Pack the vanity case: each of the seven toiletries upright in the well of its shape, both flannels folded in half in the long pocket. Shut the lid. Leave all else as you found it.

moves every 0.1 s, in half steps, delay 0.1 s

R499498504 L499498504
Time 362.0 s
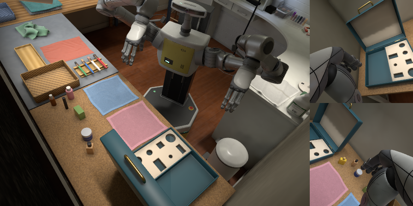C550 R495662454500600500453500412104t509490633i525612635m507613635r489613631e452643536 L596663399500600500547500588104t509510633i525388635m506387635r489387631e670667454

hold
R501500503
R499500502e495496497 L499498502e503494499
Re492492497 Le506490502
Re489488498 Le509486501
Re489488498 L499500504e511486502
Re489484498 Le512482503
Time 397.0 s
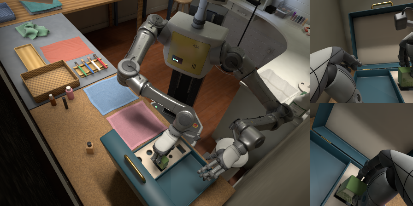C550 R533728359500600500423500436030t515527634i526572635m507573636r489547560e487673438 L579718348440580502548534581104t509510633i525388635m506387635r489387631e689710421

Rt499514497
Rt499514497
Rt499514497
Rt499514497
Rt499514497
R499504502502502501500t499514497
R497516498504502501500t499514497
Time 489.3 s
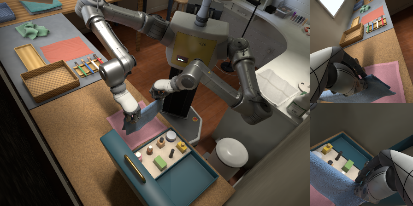C550 R496694385500600500570500428003t517544634i525567634m507559636r489547560e442620481 L529694417499600500590500457001t519449633i526432636m507432634r489454560e631674394

R558496426t501511496 L563498422500506500500t500492497
R557498427497504501500t501511496 L563498422t500492497
R555498426497504501500t501511496e557508427 L562498421499504497500t500492497
R555498426497506501500t501511496 L559498421499504497500t500492497
R555498426t501511496 L560498422500504500500t500492497
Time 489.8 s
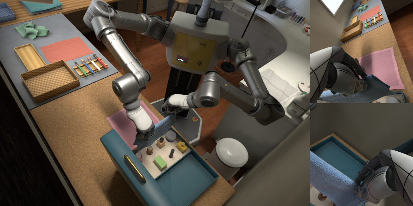C550 R511694366500600501567501426003t517544634i525567634m507559636r489547560e455619462 L545694396500600500588500453001t519449633i526432636m507432634r489454560e645675395

R557498427497504501500t501511496 L562500421500504500500t500492497
R557504427498504499500t501511496e568528432 L562504421498504499500t500492497
R556512429498504499500t501511496 L559512424498504499500t500492497
R554524432499504502500t501511496 L558524430t500492497
R551534437t501511496 L553536437t500492497
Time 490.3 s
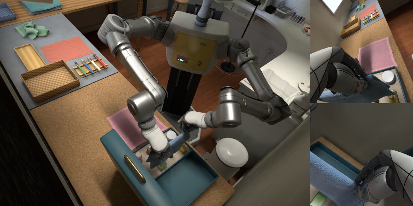C550 R525696347500600501564501423003t517544634i525567634m507560636r489547560e472625445 L560696376499600500586501450001t519449633i526432636m507432634r489454560e653674397

R545538446t501511496 L545538446t500492497
R535534458t501511496 L535532458t500492497
R521522475t501511496 L522520474t500492497
R507510493t501511496 L510508492t500492497
Rt501511496 Lt500492497
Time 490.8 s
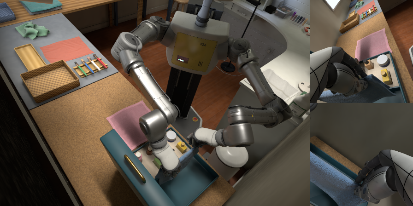C550 R535704335499600501564501423003t517544634i525567634m507559636r489547560e486636434 L570704364499600501586501450001t519449633i526432636m507432634r489454560e656678398

R497496505498500499500t501511496 Lt500492497
Rt501511496 Lt500492497
Rt501511496 L499498502t500492497
Rt501511496 Lt500492497
Rt501511496 Lt500492497
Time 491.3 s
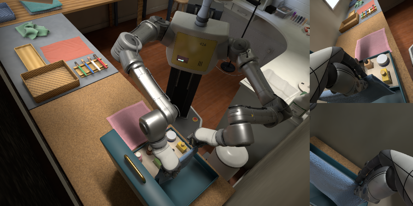C550 R535704335500600500564500423003t517544634i525567634m507560636r489547560e486636434 L570704364500600500586500450001t519449633i526432636m507432634r489454560e657678398

R497496505t501511496 L496496502t500492497
R495496504t501511496 Lt500492497
Rt501511496 L496496502t500492497
Rt501511496 Lt500492497
Rt501511496 Lt500492497
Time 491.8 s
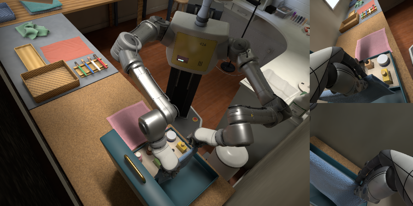C550 R534704335500600500564500423003t517544634i525567634m507560636r489547560e485636434 L569704364500600500586500450001t519449633i526432636m507432634r489454560e656678398

Rt501511496 Lt500492497
Rt501511496 Lt500492497
Rt501511496 Lt500492497
Rt501511496 Lt500492497
Rt501511496 Lt500492497
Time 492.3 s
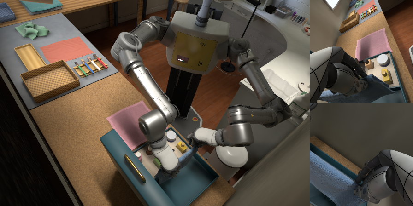C550 R534704335500600500564500423003t517544634i525567634m507560636r489547560e485636434 L569704364500600500586500450001t519449633i526432636m507432634r489454560e656678398

Rt501511496 Lt500492497
Rt501511496 Lt500492497
Rt501511496 Lt500492497
Rt501511496 Lt500492497
Rt501511496 Lt500492497
R499510504t501511496 L499512504t500492497
R499530504t501511496e507520493 L498532503t500492497
R498550503t501511496e508528491 L498550503t500492497
R498560503t501511496 L498558503t500492497
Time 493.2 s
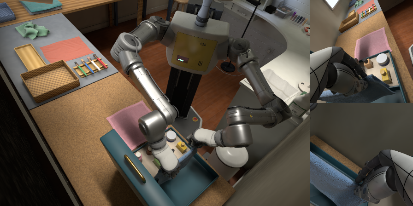C550 R534707335500600500564500423003t517544634i525567634m507560636r489547560e485637434 L569707364500600500586500450001t519449633i526432636m507432634r489454560e656679398

R501562503498500499500t501511496 L501562503498500499500t500492497
R502562501t501511496 L503562499498502496500t500492497
R509558494495500497500t501511496 L508558491496502492500t500492497e492516502
R515556484492500495500t501511496 L514554483492500487500t500492497
R520550477490502493500t501511496 L520548477489498483500t500492497
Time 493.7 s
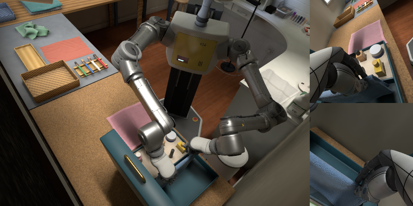C550 R535723334501600499564499423003t517544634i525567634m507560636r489547560e486646431 L570723363502600499586498449001t519449633i526432636m507432634r489454560e656687400

R524544475491500492500t501511496 L522544474489500481500t500492497
R525538473491500492500t501511496e534562484 L523538472489500481500t500492497
R525538473488500492500t501511496e536560485 L523538472487500480500t500492497
R524536475488500492500t501511496 L521536475488500482500t500492496
R520532480490500493500t501511496 L519532479488500482500t500492496i499506498
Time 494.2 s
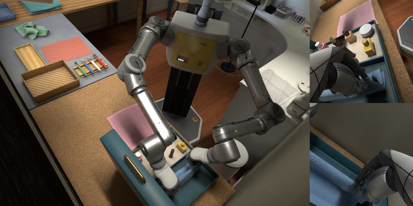C550 R541735326507599491564489424003t517544634i525567634m507560636r489547560e493659428 L576735355518598490584479451001t519450634i526432636m507432634r489454560e654687399

R517530482490502493500t501511496 L516528479489500483500t501491497
R517528482490500493500t501511496 L515526481489500483500t501491497
R517526485490500493500t501511496 L514526483491500485500t501491497
R514524485492500495500t501511497 L513526484490500486500t501491497
R510516492493500496500t501510497 L509518489492500490500t501491497
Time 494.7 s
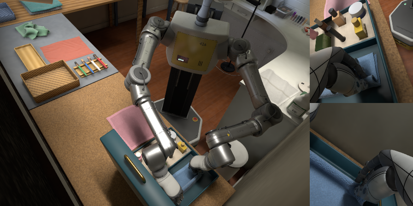C550 R546743320513598484563479425003t518544634i525567634m507560637r489547560e499672427 L581743349532593482580463453001t519450634i526433635m507433634r489454560e651687399

Rt501510497 Lt501491497
Rt501511496 Lt501491497
Rt501511496 Lt501491497
Rt501511496 Lt501491497
Rt501511496 Lt501491496
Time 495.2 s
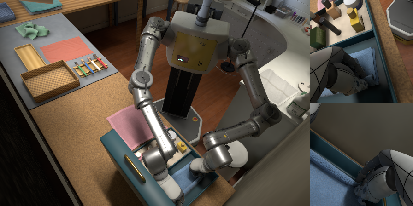C550 R548746318515597481562476426003t518545634i525567634m507560637r489547560e503677426 L583745347536591479579458454001t519449634i526432635m507432634r489454560e650688399

Rt501511496 Lt501491496
R501496510t501511496 Lt501492496
Rt501511496 Lt501491497
Rt501510496 Lt501491497
Rt501510496 Lt501491497
Rt501511497m499491496 Lt501491497
Rt501510497 Lt500492497
Rt500504498i500499500m499496497r500499503 Lt499499498i499504499m500501500r500501503
Rt499493499i500502500m500505498r500497507 Lt498512500i499500500m500498501r501503507
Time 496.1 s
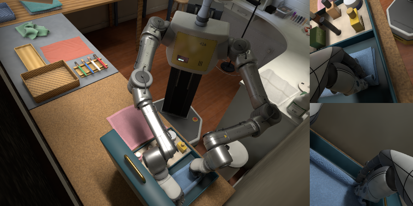C550 R548746318515597481562476426003t518545634i525567635m507560637r489547560e502676427 L583745347536591479579458454001t519450634i526432635m507432634r489454560e650688399

Rt498487500i500503501m500510499r500498506 Lt497519500i500497500m500497501r500502507
Rt498485501m500510500r500499506 Lt497518501r500501506
Rr500499505 Lt498510501i500496501m500498501r500500505
Rt499496500
Li500498500
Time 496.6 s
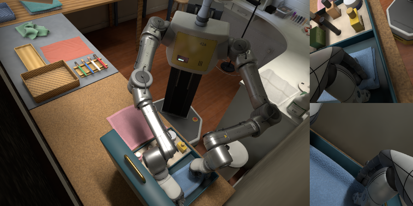C550 R548746318515597481562476426024t515531634i525570636m507571636r489543570e502676427 L583745347536591479579458454024t515470634i525429636m507430635r489456570e650688399

hold
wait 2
R495462511t499497501i500502500m500502500 L496466507t500501499i501498500m501498500
R491428518t499493501i500506500m500505500e464438500 L491434513t499505499i501494500m501493500
R482400524t499491500i500509500m500508500 L484406521t499508500i500492500m500491500
R480398535t499490500i500510500m500510500 L477400531502502501500t498510500i499491500m500490500
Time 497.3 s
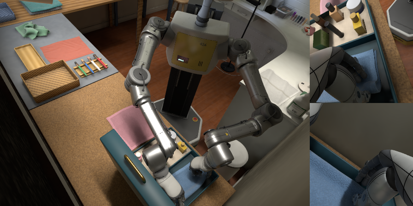C550 R547739319515597481562476426029t515528635i525573636m507573636r489543571e497669427 L582739348536591479579458454029t515471634i526426635m507427635r489456571e650685398

R467410550503500502500i500508500 L467412547503504502500t499508500i499493500m500493500
R452432569505500503500e436404532 L453434565507506504500i500496500m500496500
R441460583505500503500e436408539 L443462580507508507500e483492493
R438482591505500503500 L437480588509510508500
R436496594508500503500 L438494591509510508500
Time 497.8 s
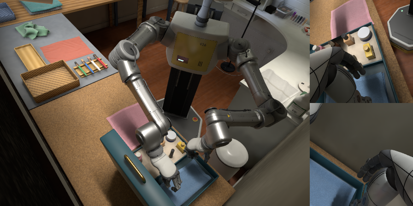C550 R537720332513598482562478425050t513518635i525584636m507583636r489543571e482642434 L573721361532593480578462450049t513482634i526416635m507416635r489456571e649678397

R439500594508500505500 L436500590511510509500
R437502593508500505500 L436502590511512512500
R439502594508500505500 L438500591511512512500
R439502594508500505500 L438500591511512512500
R440502595507500507500 L438500591511512512500
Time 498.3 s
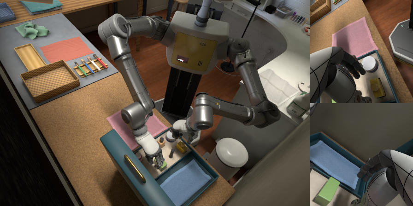C550 R520720355510599488562484423050t513518635i525584636m507583636r489543571e472622446 L556720384522596485575473440050t513482634i526416635m507416635r489456571e643683396

R441502593509500508500 L438502591511512512500
R441502593510500507500 L439500589511512512500
R440504592508500505500 L437500588511512512500
R437504593508498505500 L437500588508512513500
R440504592507498507500 L439502589508512513500
